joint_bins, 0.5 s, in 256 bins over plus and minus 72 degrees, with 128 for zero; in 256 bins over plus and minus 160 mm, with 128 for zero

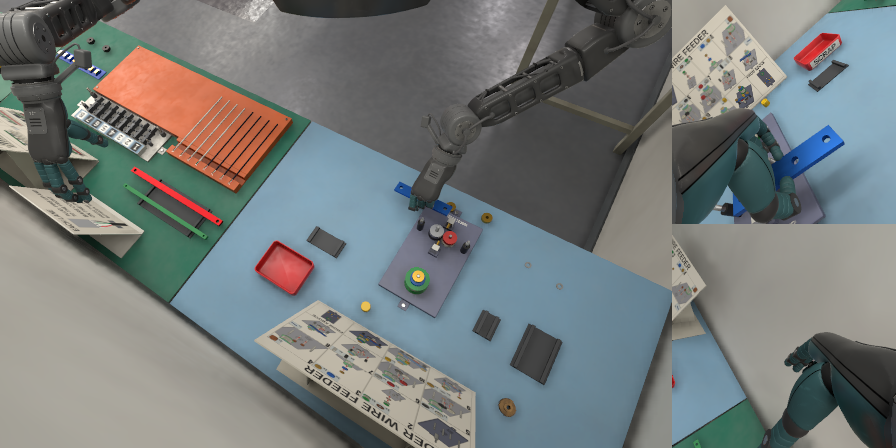R joints -30 59 47 129 66 -80 14, 405 -466 411, 0 0 -100, 100 0 0, 96, tips 15 -12 123, 21 106 124, 4 106 125, -13 107 122. L joints 10 62 -70 126 -3 -45 52, 295 169 83, 2 5 -100, -84 55 1, 13, tips 18 -27 107, 17 -65 108, 7 -44 66, -10 -41 58. Torso joints 525. Base. Camera 751 64 974, -40 -12 -91, -6 99 -10

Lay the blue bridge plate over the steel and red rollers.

128 128 128 128 128 128 128 255 128 128 128 128 128 128 128 128 128 128 128 128 140 132 132 114 152 143 120 0 128 128 128 128 128 128 128 128 127 128 127 127 128 128 128 128
